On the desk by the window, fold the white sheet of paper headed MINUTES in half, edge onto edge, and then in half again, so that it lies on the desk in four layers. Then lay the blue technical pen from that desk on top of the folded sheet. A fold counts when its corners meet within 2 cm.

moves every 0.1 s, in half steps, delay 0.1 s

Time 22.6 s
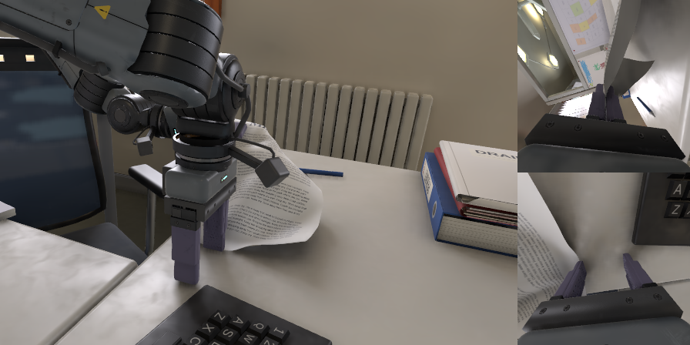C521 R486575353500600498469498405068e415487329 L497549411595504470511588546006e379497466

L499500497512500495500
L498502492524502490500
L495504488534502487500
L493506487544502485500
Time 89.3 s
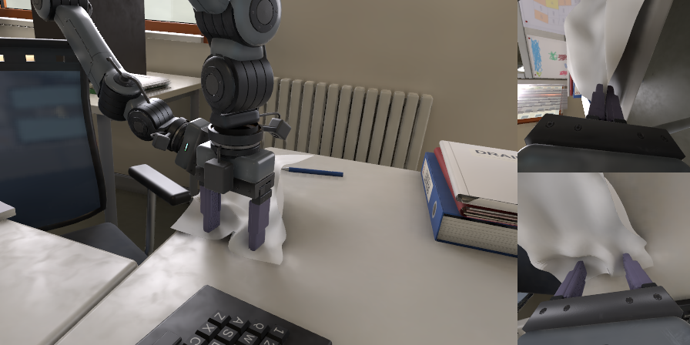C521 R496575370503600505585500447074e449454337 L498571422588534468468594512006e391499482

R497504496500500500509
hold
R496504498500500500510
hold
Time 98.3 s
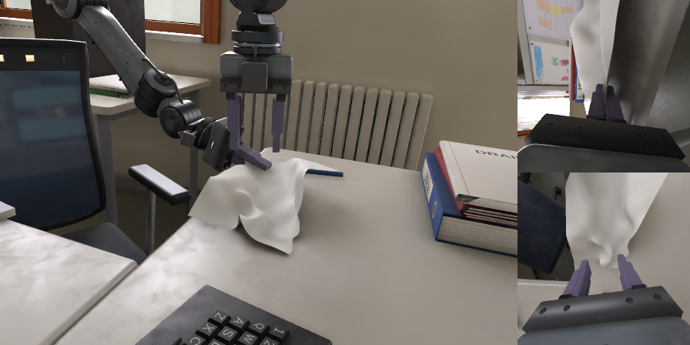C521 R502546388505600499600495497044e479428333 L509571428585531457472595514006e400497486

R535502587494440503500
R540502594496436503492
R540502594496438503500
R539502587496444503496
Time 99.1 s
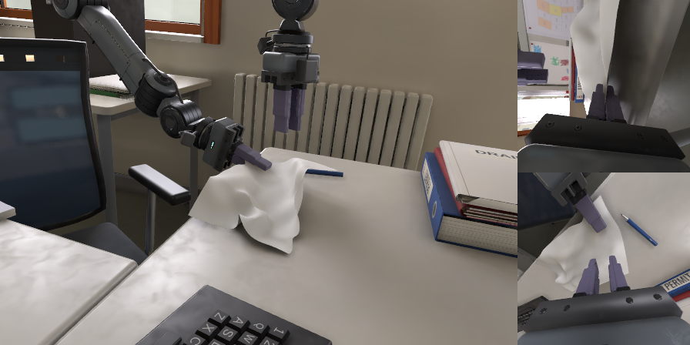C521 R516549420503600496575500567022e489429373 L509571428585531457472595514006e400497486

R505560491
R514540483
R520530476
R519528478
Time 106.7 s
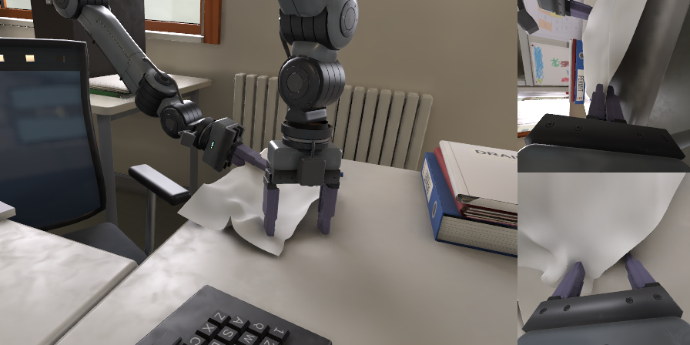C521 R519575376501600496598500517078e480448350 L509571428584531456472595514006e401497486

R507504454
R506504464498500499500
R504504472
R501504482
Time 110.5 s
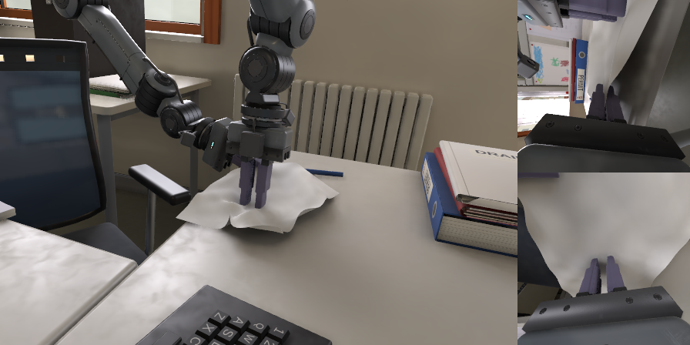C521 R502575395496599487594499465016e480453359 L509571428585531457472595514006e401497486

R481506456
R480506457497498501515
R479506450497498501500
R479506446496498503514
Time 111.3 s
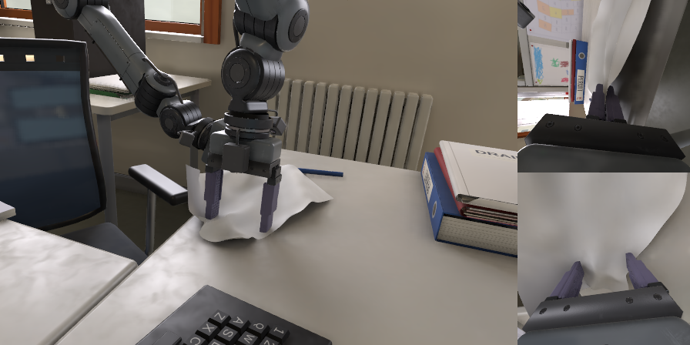C521 R496575379496599488593499465078e477450344 L509571428584531456472595514006e401497486

R485504460
R483504464497496501506e496492482
R487504470
R489506474
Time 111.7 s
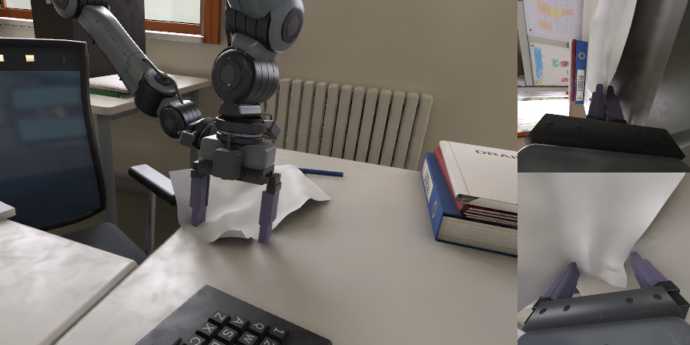C521 R494575372496599488594500465094e476448339 L509571428584531456472595514006e400497486

R491506484
hold
hold
hold
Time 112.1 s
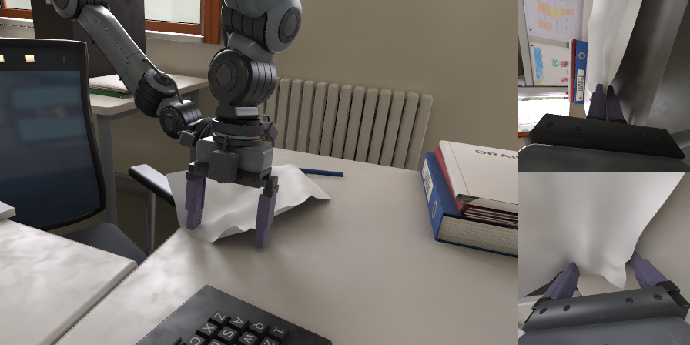C521 R493575371496599488594500465094e475448337 L509571428584531456472595514006e400497486

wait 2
R500494496
R506482497
R519466499
R525454491
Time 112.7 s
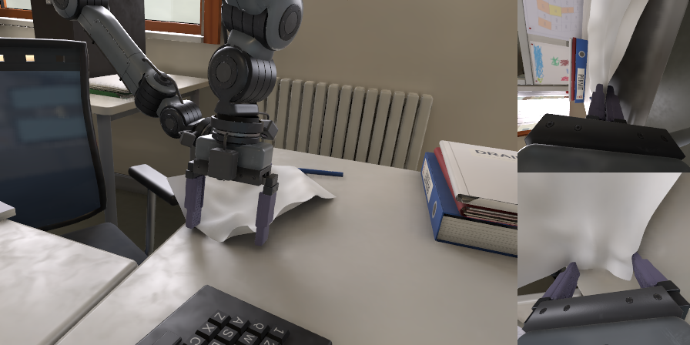C521 R493573370496599487594500466094e475447336 L509571429585531457472595514006e400497486

R527446483501500498500
R525444479505500498500
R517442477507500499500
R511444476508500498500
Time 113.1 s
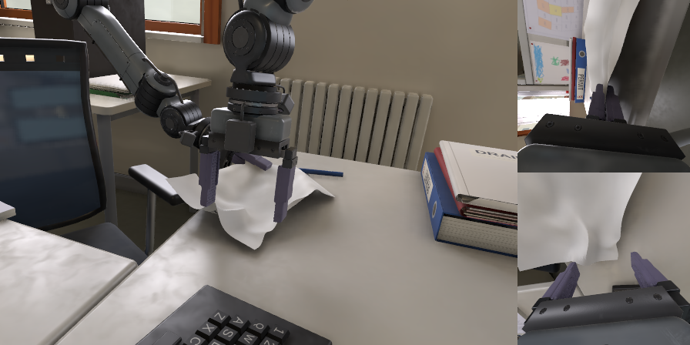C521 R499562367497599489594499466094e475439330 L509571428585531457472595514006e400497486

R506448476511500497500
R502454476513500498500
R498464478510500499500
R497474485508500498500
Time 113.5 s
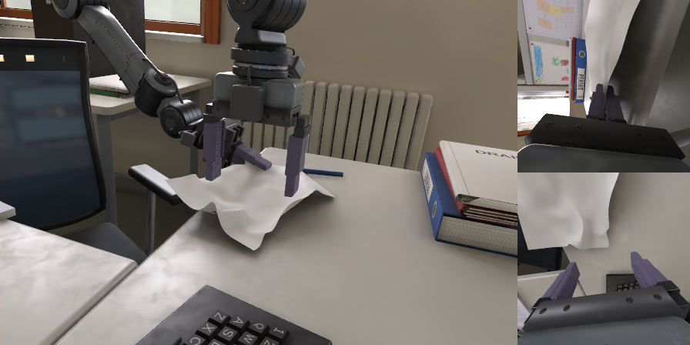C521 R500550362499600497594500466094e469431319 L509571428585531457472595514006e400497486

R499486493
R499496497
hold
hold
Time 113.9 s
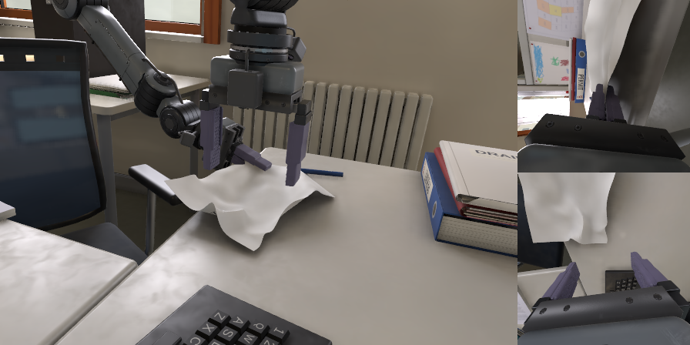C521 R500546359500600500594500466094e465429314 L509571428585531457472595514006e400497486

hold
R502500508498518499492
R506500519499538497477
R509500530498556495500
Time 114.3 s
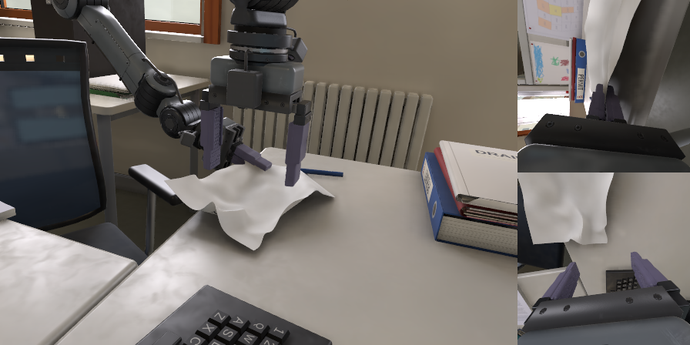C521 R500546360500600500592500461094e465429315 L509571428585531457472595514006e400497486

R511500535498568495461e516510520
R511500538500576496500e520514527
R513502539500582496463e518516526
R512504536500582496500
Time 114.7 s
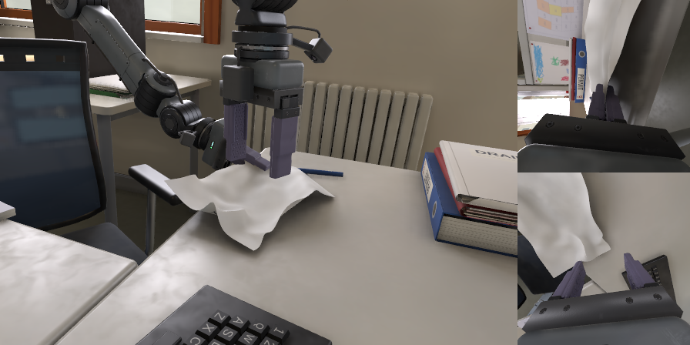C521 R502546367503600498563496422064e468432319 L509571428585531457472595514006e400497486

R509506534502578496481
R509512530504576497500
R511522526503574499490
R509534525504570500500
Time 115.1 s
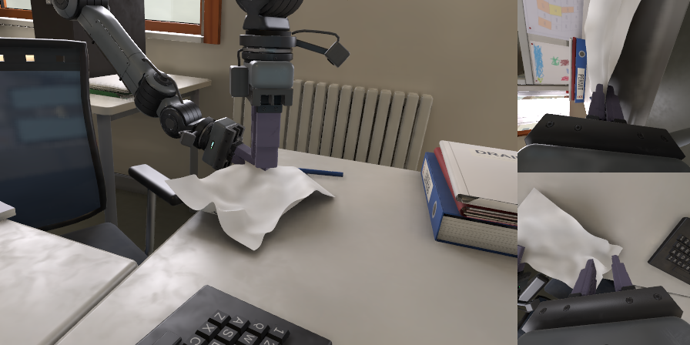C521 R505548375504600497507497400031e471437324 L509571428585531457472595514006e400497486

R510546524506568501491
R510558519505566503500
R509562516504558505500
R506550510503534504500
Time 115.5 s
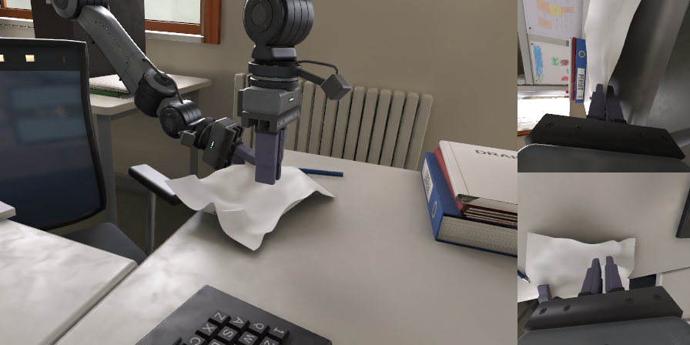C521 R507558380502600499456500410012e472446330 L509571428585531457472595514006e400497486

R502534501e502514517
R503526495e503508511
R503526495501500498500e500510509
R502528496
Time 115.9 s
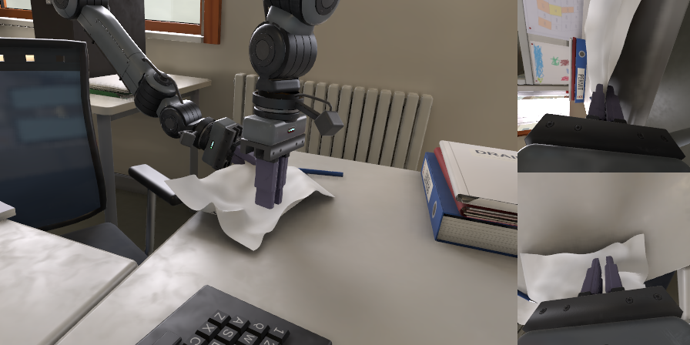C521 R508567381500600500443500418012e473451335 L509571428585531457472595514006e400498486

R504530497500500500503
R506530497
R506526494500500500512
R504518493
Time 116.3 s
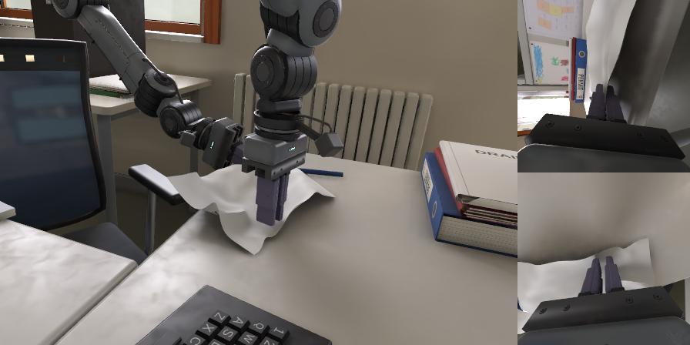C521 R509573380500600500443500418012e472454338 L509571428585531457472595514006e401497486

R504508493500500500534
R501504489
R500504487498500499531
R499504486
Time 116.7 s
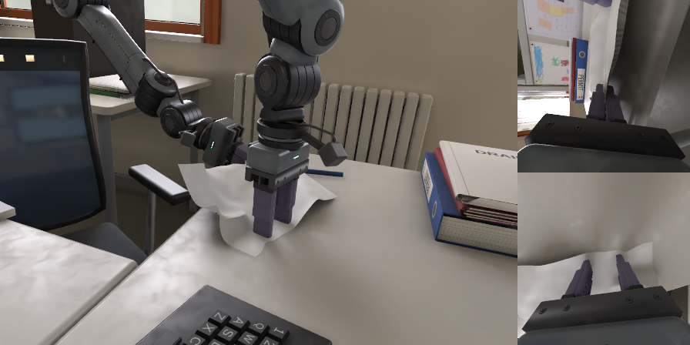C521 R510575379500600501443500418048e472455339 L509571428585531457472595514006e401497486

R499504488500500500523
R499504488
R499504488500500500512
R499504490
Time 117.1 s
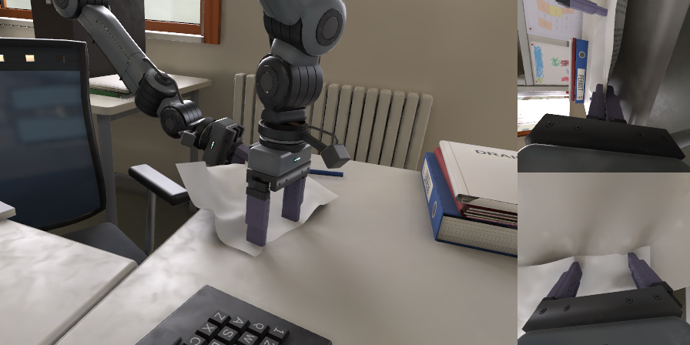C521 R510575377500600501442500418084e472455338 L509571428585531457472595514006e401497486

R499504493
R499504493
hold
hold
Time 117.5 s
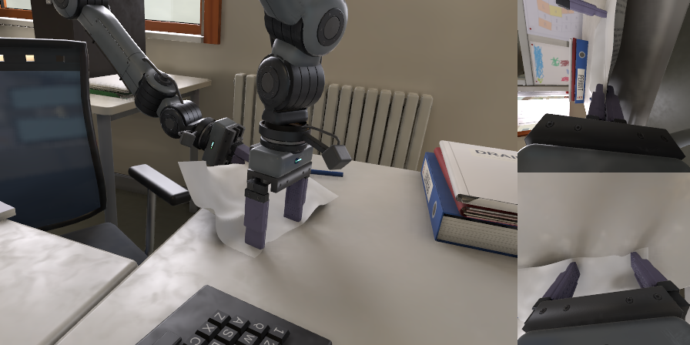C521 R511575376500600501442500418093e472454338 L509571428585531457472595514006e401497486

hold
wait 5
R499492497
R498476499498498499497
R501458503500492500500
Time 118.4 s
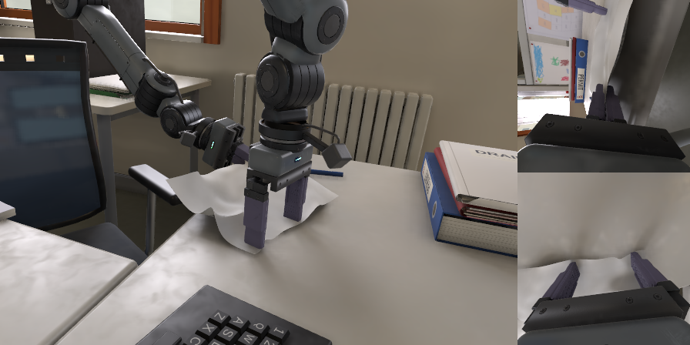C521 R510574376500600500442500418094e472454337 L509571429585531457472595514006e401497486

R500448500500486500492
R496442495500476500494
R492440493500466500494
R487442491500454500500
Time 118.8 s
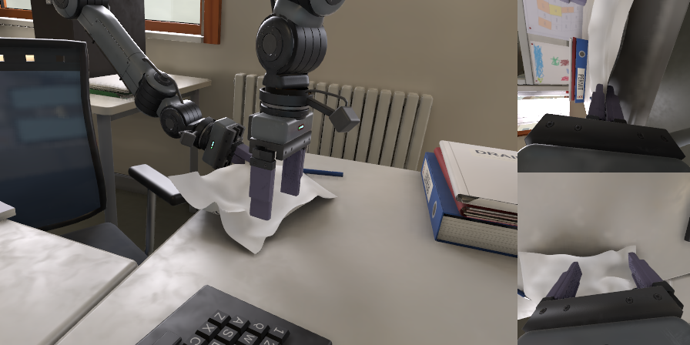C521 R510562376500600500455500411086e472448332 L509571428585531457472595514006e401497486

R483444489499442502486
R480448487499432502500
R480454487500426500480
R479466489500420500500e494464477
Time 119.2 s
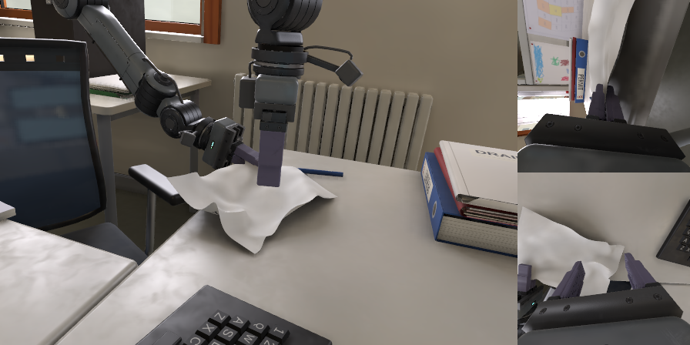C521 R506550373500600500500500400067e471439325 L509571428585531457472595514006e401497486

R479474493500414500496e499468486
R481482497499412502500e500476491
R482488499499414502497e499482493
R486492501502428501500e500484496
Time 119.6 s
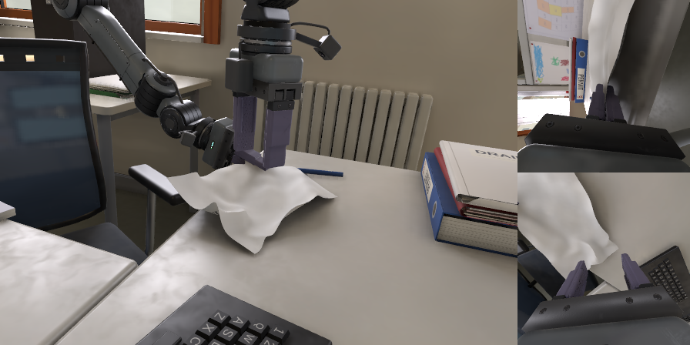C521 R502545372500600499560499420060e470432321 L509571428585531457472595514006e400497486

R490496501502444501500e501488498
R496500500500468500500
hold
hold
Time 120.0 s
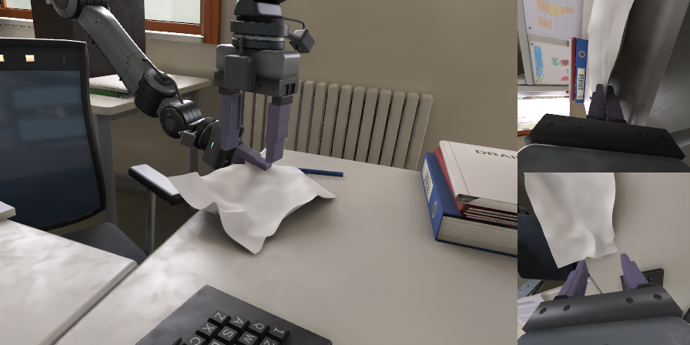C521 R500544372500600500584500446060e470430320 L509571428585531457472595514006e400497486

R500500500
hold
R501500503 L500500504 B500500499
R502500508500498500500 L500500509500498500500 B500499497
R506500515 L501500514 B499498495
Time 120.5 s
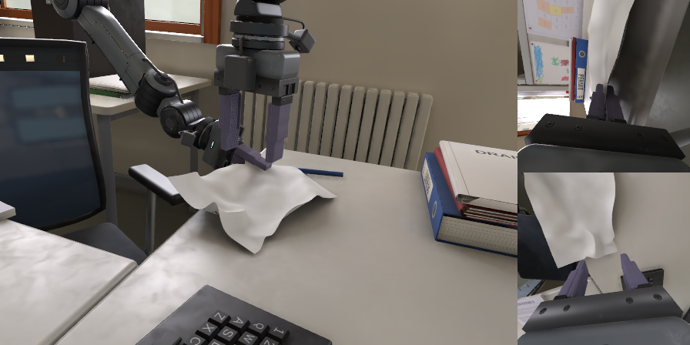C521 R500544372500600500584500445060e470430320 L509571429585531457472595514006e400498486

R508500518500498500500 L502500517500498500500 B499497492
R508500523500496500500 L501500523500496500500 B499497490
R511500526500494500500 L501500528500494500500 B499496489
R512500532500494500500 L500500534500494500500 B498496487
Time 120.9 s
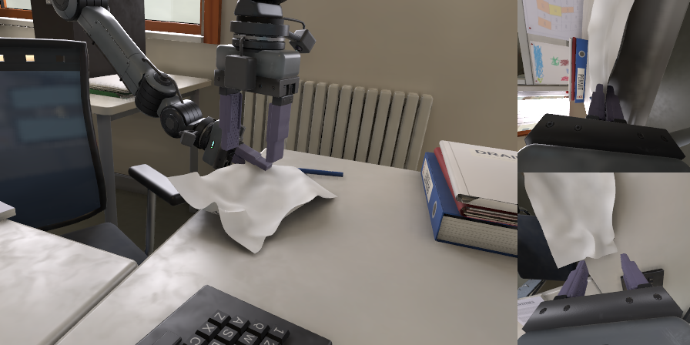C521 R500544372500600500584500446060e470430320 L509571429585531457472595514006e400498486

R513500534500494500500 L502500538500494500500 B498495485
R515500540500494500500 L502500542500494500500 B498495483
R517500544500492500500 L503500545500492500500 B498494482
R518500546500492500500 L501500548500492500500 B497493481
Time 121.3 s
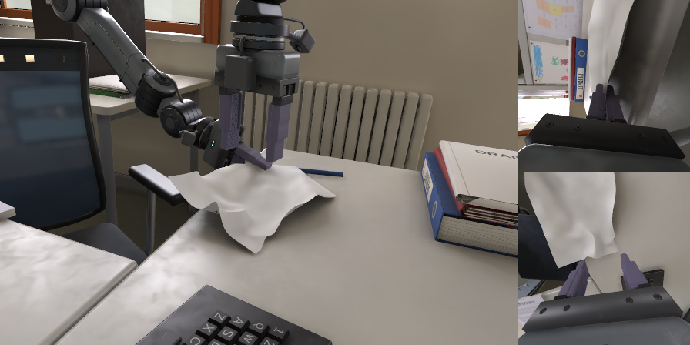C521 R500544372500600500584500446060e469432320 L509571429585532457472595514006e399499487

R517500548500492500500 L500500550500492500500 B497493479
R519500549500492500500 L501500553500492500500 B497493478
R521500554500490500500 L502500556500490500500 B498493478
R521500557500490500500 L504500556498490499500 B498493477
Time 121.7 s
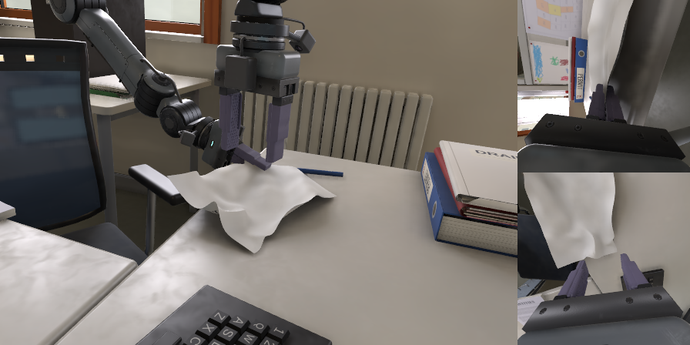C521 R500544372500600500584500446060e467433321 L509571429585532457472595514006e399499487

R521500554500492500500 L504500556500490500500e488500526 B497492477
R521500554500492500500 L503500558500490500500 B497492477
R519500553500490500500 L501500557500490500500 B497492476
R520500556500490500500 L503498558501492498500 B497493476
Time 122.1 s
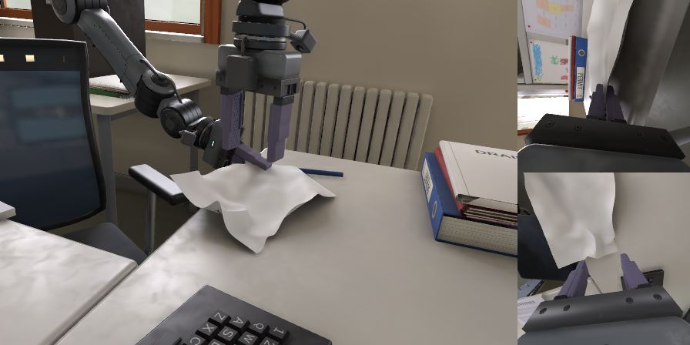C521 R500544373500600500584500446060e464434322 L509572429585532458471595514006e399500488

R521500554500490500500 L502500556500492500500 B497493477
R519500553500490500500 L500500555500490500500 B497493478
R519498549500492500500 L502500551500490500500 B497493479
R519498544500492500500 L501500548500492500500 B497493480
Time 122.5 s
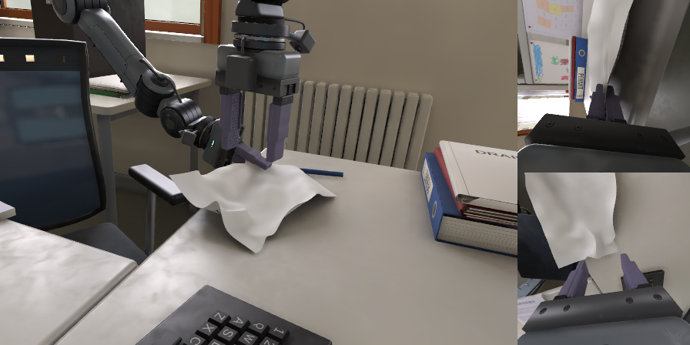C521 R500544373500600500584500446060e461436324 L509571429585532458472595514006e399499488

R517500544500492500500 L504500548500492500500 B498494481
R516500543500494500500 L503500545500492500500 B498494483
R515500540498494499500 L501500539500494500500 B498495484
R513500534498494499500 L500500534500494500500 B498495485
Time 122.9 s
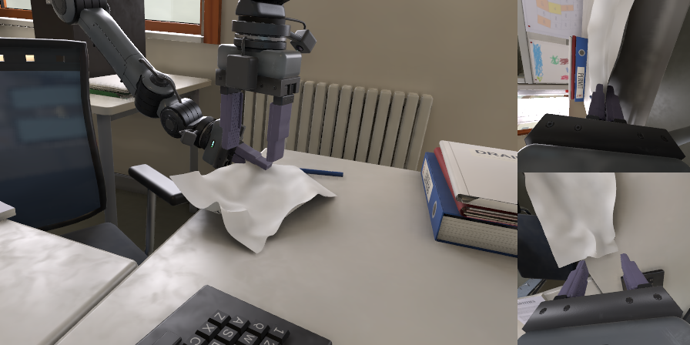C521 R500544373500600500584500446060e458437326 L509571429585532458471595514006e399499487

R512500529500494500500 L501500532 B499496487
R510500524 L502500526499496497500e499498515 B499496490
R509500521501498498500 L502500522 B499497491
R505500516501496498500 L500500516500498500500 B499498493
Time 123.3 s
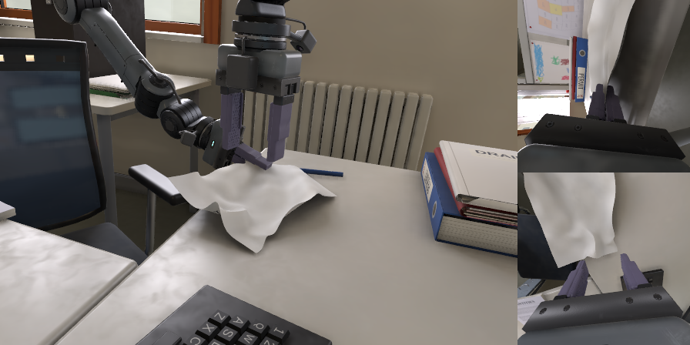C521 R500544373500600500584500446060e456437328 L509571429585531458472595514006e400499488

R504500509 L499500511 B499499495
R503500506 L502500505500498500500
hold
hold
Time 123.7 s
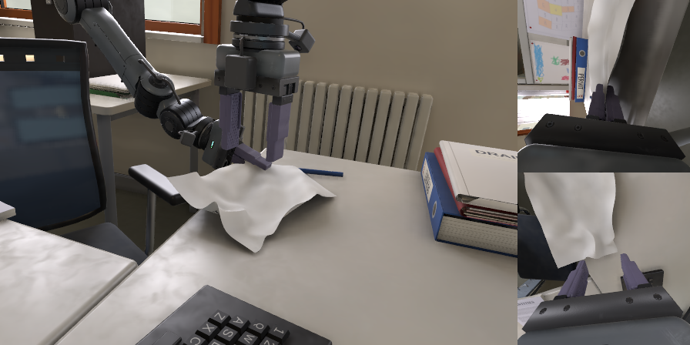C521 R500544373500600500584500446060e454437328 L509571429585531458472595514006e400499488

hold
R500500500 L500500500
hold
L499500497500498500500
L497500494499496497500
L496500491499492497500
L495502493499486497500
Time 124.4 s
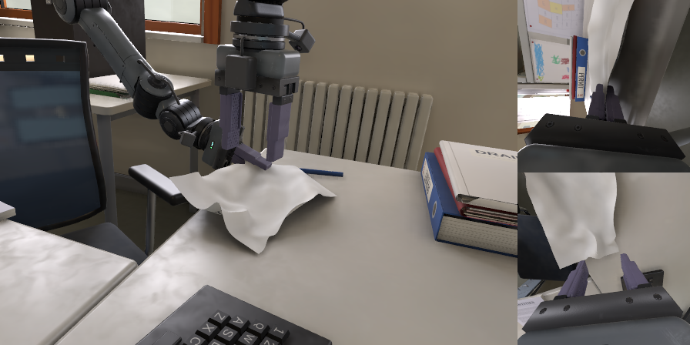C521 R500544373500600500584500446060e454437328 L509571429586530459473595513006e400499487

L496502495499482497500
L494500494497480496500
L493500496497480496500
L493500496499482497500
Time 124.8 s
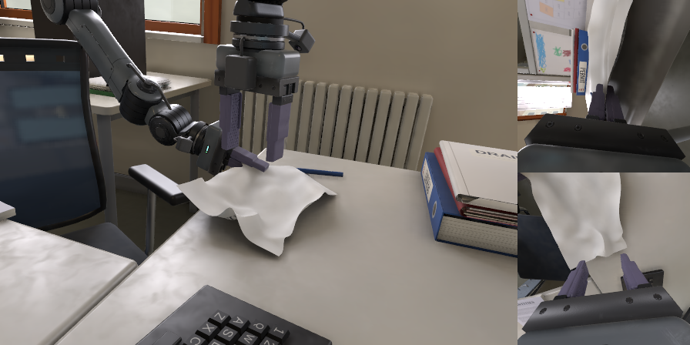C521 R500544373500600500584500446060e454437328 L508571427591528469473596509006e397500479

L495500497499484497500
L496500498499488497500
L499500497501492498500
hold
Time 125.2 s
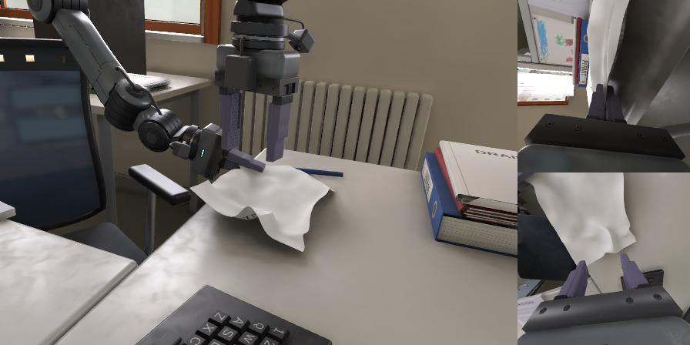C521 R500544373500600500584500446060e454437328 L506572427594526480474597505006e395500471

hold
hold
hold
L500500500
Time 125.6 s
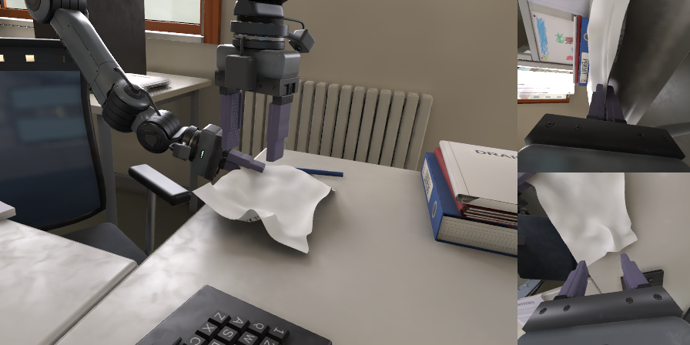C521 R500544373500600500584500446060e454437328 L506572427595526482475597505006e395500470

R500504500500498500492
R503512499500492500500
R504522497500484500480
R503534495500478500500
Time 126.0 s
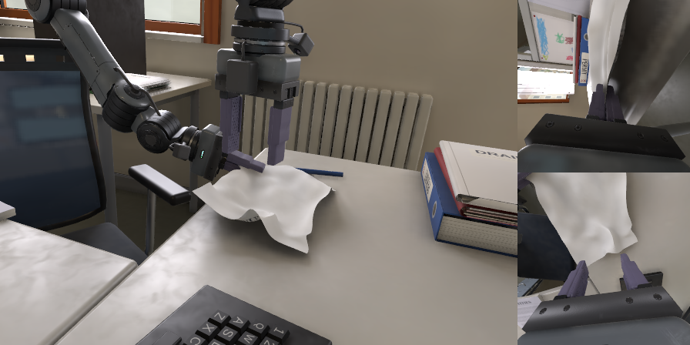C521 R500546373500600500586500450059e454438329 L506572427595526482475597505006e395500470

R503542495500476500478
R502546496500476500500
R502548496500482500500
R502552496500490500500
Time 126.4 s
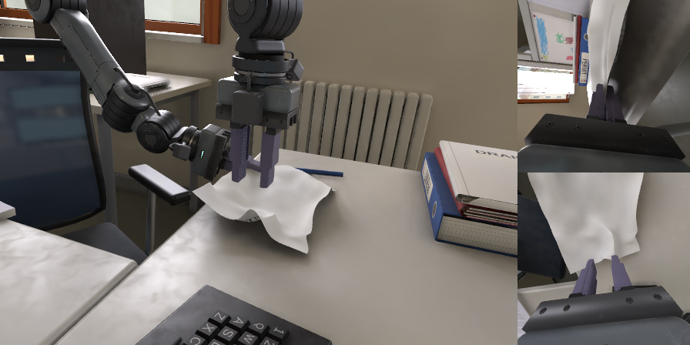C521 R501555371500600500594500466029e454442333 L506572427595526482475597505006e395500470

R500552496500494500500
R500552496
R501552494500500500503
R500548496
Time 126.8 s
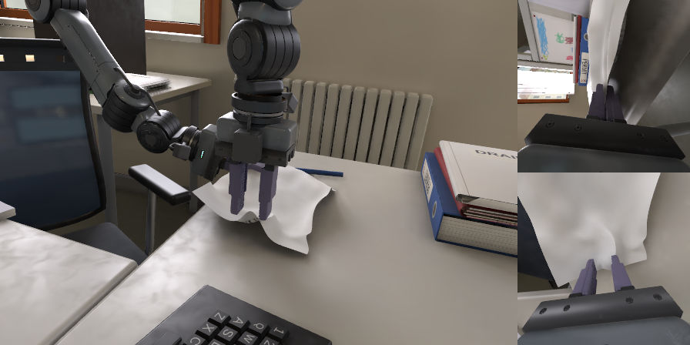C521 R501567370500600500595500469029e453449339 L506572427595526482475597505006e395500470

R499540497500500500506
R500532496
R500522496498500499508
hold
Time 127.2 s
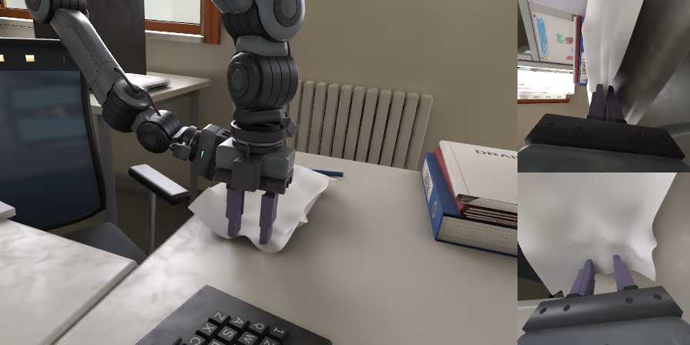C521 R501575370500600500595500469042e450456347 L507572426595526482475597505006e395500470

hold
hold
hold
hold
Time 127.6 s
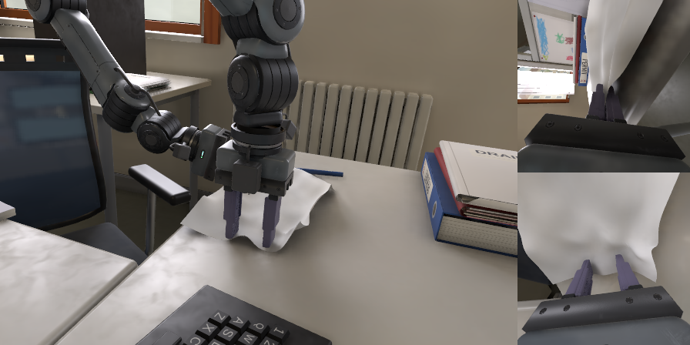C521 R501575370500600500595500469043e450456348 L507572426595526482475597505006e395500470

hold
hold
hold
hold
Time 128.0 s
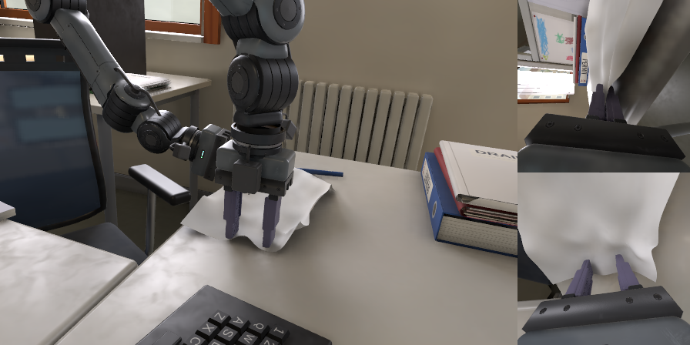C521 R501575370500600500595500469043e450456348 L507572426595526482475597505006e395500470

hold
hold
hold
hold
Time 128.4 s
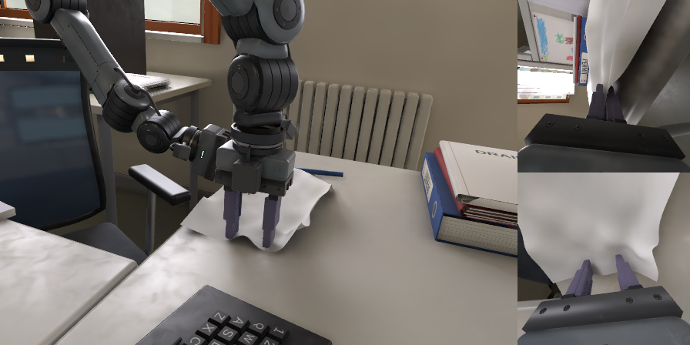C521 R501575370500600500595500469043e450456348 L507572426595526482475597505006e395500470

hold
hold
hold
hold
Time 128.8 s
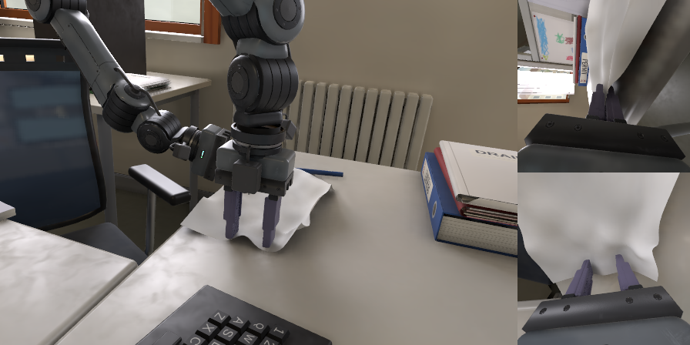C521 R501575370500600500595500469043e450456348 L507572426595526482475597505006e395500470

hold
hold
hold
hold
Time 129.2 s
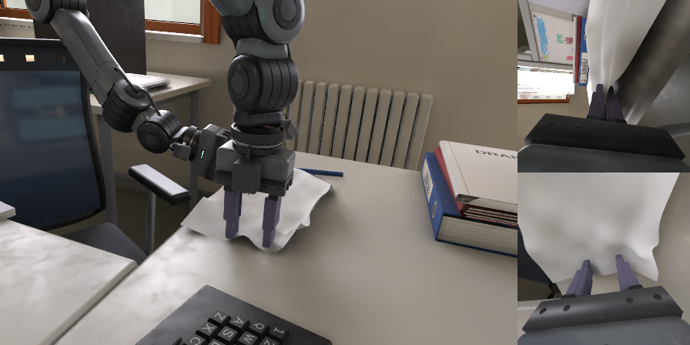C521 R501575370500600500595500469043e450456348 L507572426595526482475597505006e395500470

hold
hold
hold
hold
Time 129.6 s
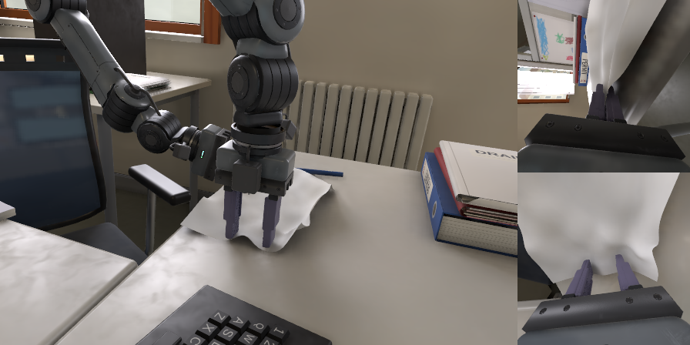C521 R501575370500600500595500469043e450456348 L507572426595526482475597505006e395500470

hold
hold
hold
hold
